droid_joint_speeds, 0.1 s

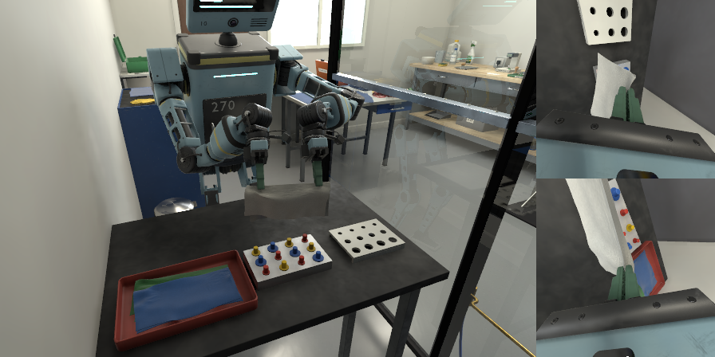R joints 54 -4 -34 97 -9 -110 137, 553 -75 204, 55 -18 -81, 77 -26 58, 2. L joints 85 27 -73 93 48 -73 -43, 605 86 204, 55 -18 -81, 78 -24 58, 2. Torso joints 491. Base. Camera 1302 -358 629, -83 34 -45, 39 92 -2

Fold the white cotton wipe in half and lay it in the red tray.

[0.00, 0.01, 0.01, 0.00, 0.01, 0.00, 0.00, 0.97, 0.00, -0.01, 0.00, -0.01, 0.00, 0.00, 0.00, 0.97, 0.000, 0.159, -0.021, -0.61]
